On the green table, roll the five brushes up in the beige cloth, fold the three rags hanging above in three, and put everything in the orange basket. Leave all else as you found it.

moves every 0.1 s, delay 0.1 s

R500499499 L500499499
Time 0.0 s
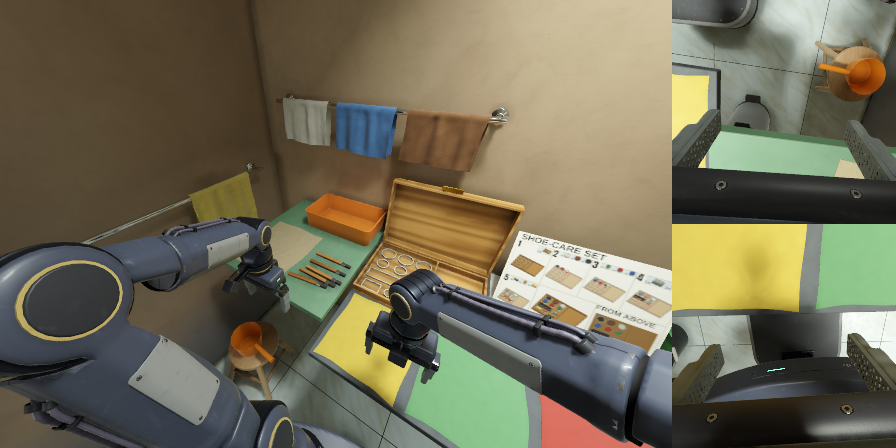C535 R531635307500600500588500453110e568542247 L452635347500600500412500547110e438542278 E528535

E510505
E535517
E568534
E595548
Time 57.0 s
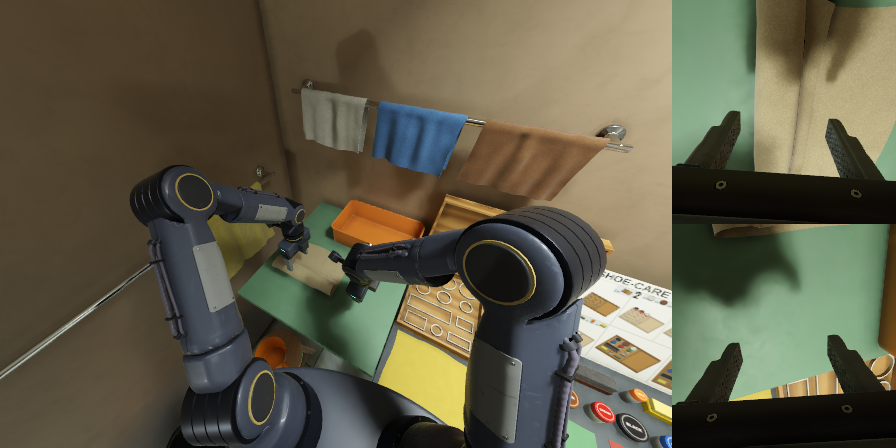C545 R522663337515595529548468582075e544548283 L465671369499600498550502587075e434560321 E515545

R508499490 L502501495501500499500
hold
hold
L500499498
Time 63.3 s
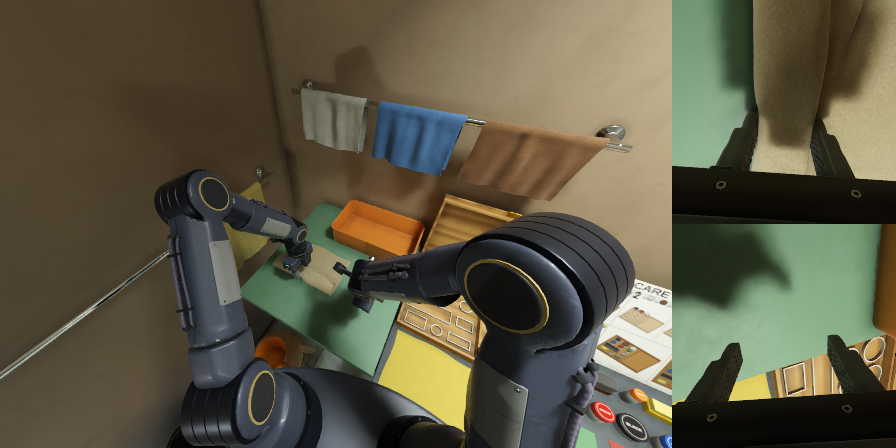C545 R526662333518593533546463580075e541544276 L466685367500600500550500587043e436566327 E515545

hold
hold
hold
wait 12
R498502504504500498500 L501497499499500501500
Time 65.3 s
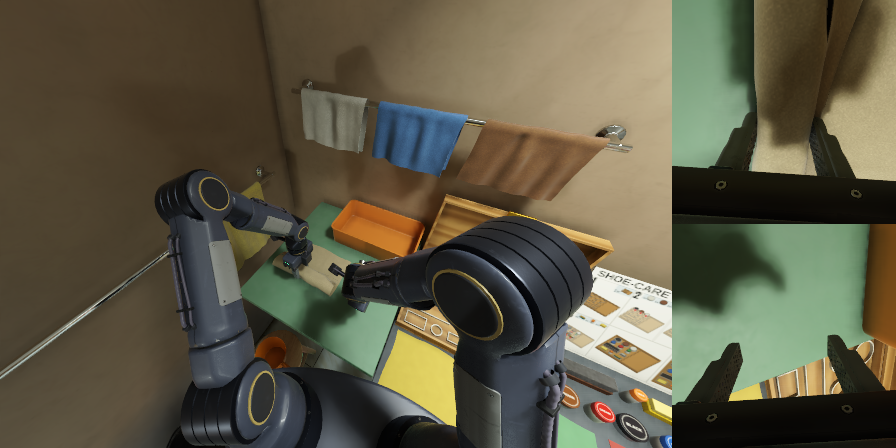C545 R523664336523589539545455577075e532546276 L466683367498600497550503587044e437566327 E515545

R480503514510500495500 L501491501491500506500
R476502516510500494500 L502490501489500507500
R474502517511500494497 L502490501488500507500
R474502516511500494500 L502490500488500507500
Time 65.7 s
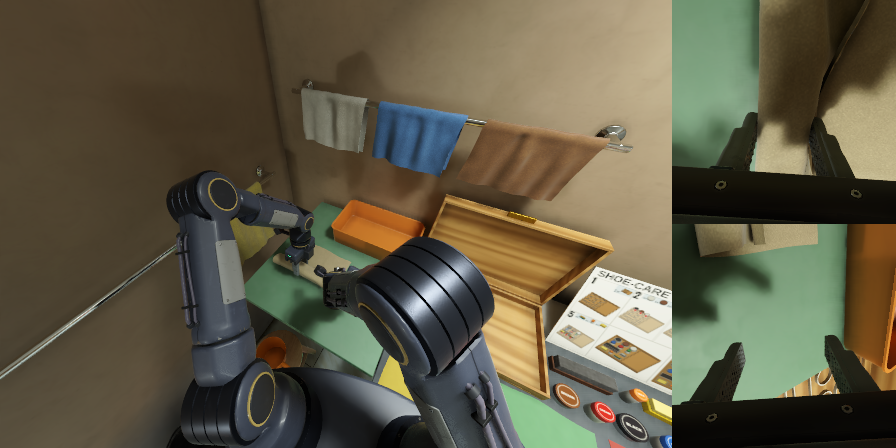C545 R515665343529581551541441570070e515552274 L466680368491598485549518585043e440568330 E515545

R476501513510500495500 L502491500489500506500
R480500510507500496500 L502494500491500505500
R482501508505500497500 L501496500493500505500
R483501507504500498500 L501496500494500504500
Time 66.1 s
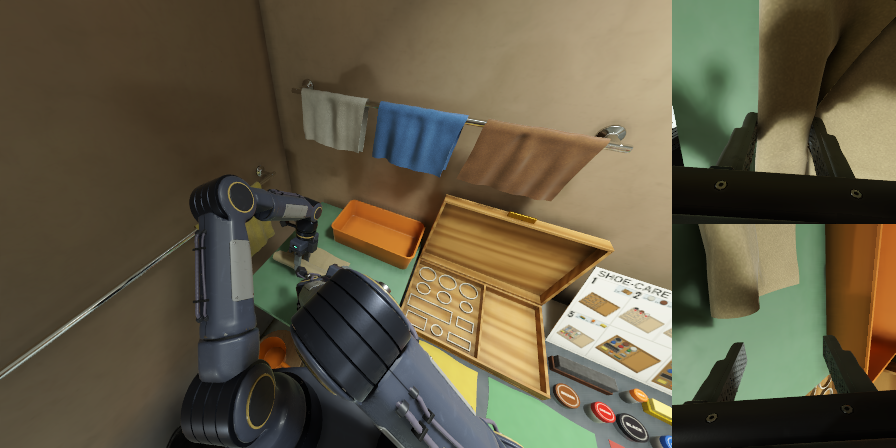C545 R505666349535570562536429561067e501561271 L467677369483593469547535581043e445573334 E515545

R483501506503500499497 L501495500494500504500
R483500505503500499500 L501495500494500504500
R484501505504500498500 L502495500494500504500
R484500504504499498500 L502496500493500504500
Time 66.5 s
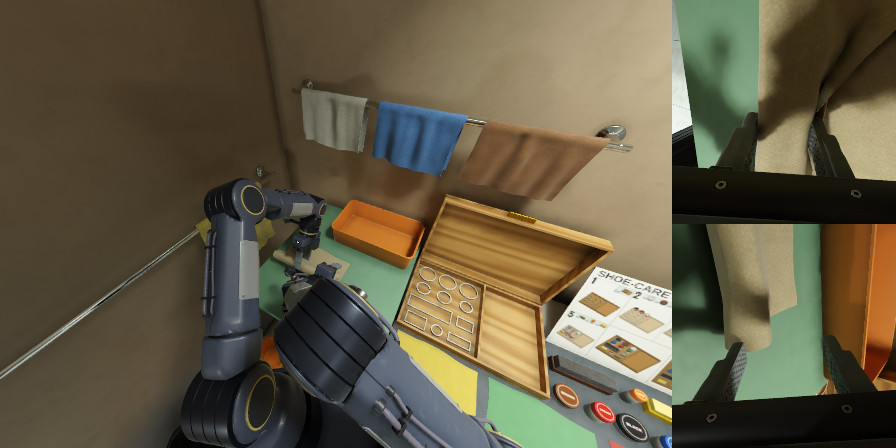C545 R497667352537566565534425557067e497566271 L467676369477589461544545577043e449577337 E515545

R486500502503499498500 L501496500494500503500e504513507
R491500501 L501498499496500502500e497512506
Le491509504
Le490508503
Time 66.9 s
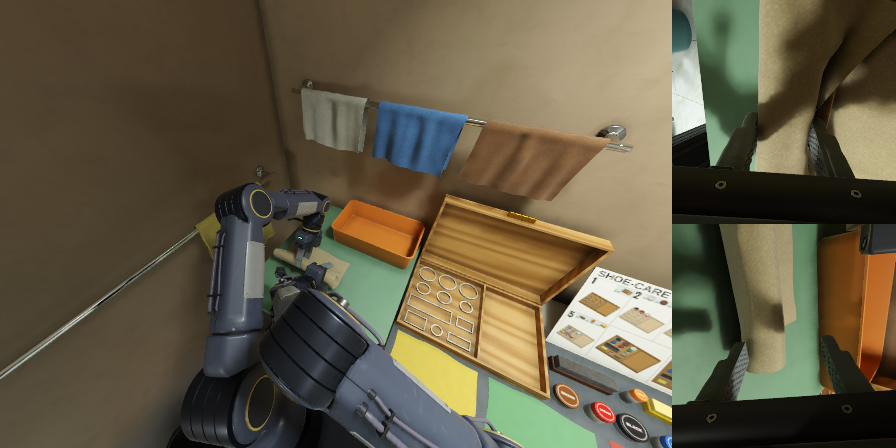C545 R491667354539562568531422554064e493570270 L467675369473584453542554573043e450582340 E515545

R498499499501500500500 L501498499499500501500e493510504
R492499499502500499500 L501497499496500502500e500513506
R491499499502500499500 L501497499496501502500e497515506
R496500499 Le488517506
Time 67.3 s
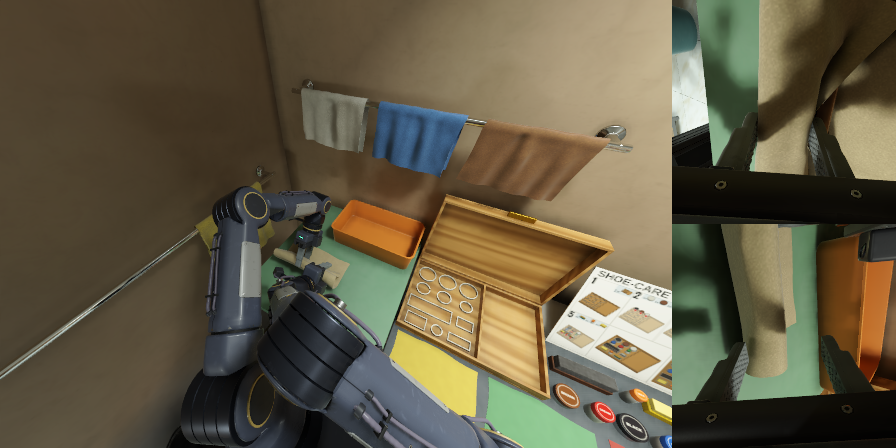C545 R489667354539561569531421553064e492571270 L467674370472583451541556572043e448585341 E515545

L500499499500500501500e483517504
Le482519504
Le483520504
Le484520503
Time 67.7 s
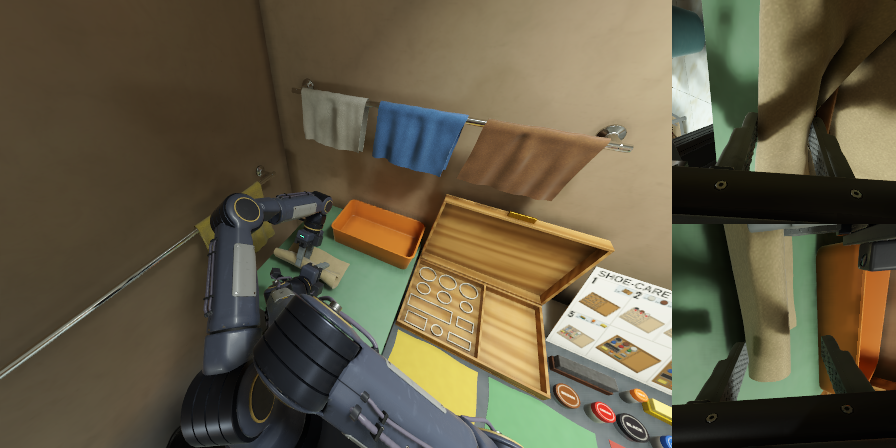C545 R488667354539561569530420552064e491571270 L467674370471581450541558570043e442592343 E515545

Le486522503
Le486524502
Le487525502
R498499499501500500497 L501498499498500501500e494521502
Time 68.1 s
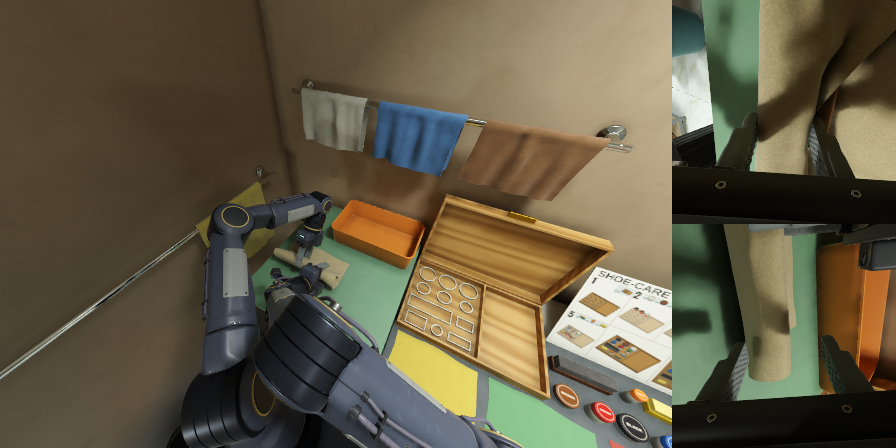C545 R488667354539561569530421552064e491571270 L467674370471581450541558571043e435601344 E515545

R494499499503500499497 L501497499496500502500e505511503
R493499498 L501497498496500503500
R496499498501500499500e504501510
Re514496521
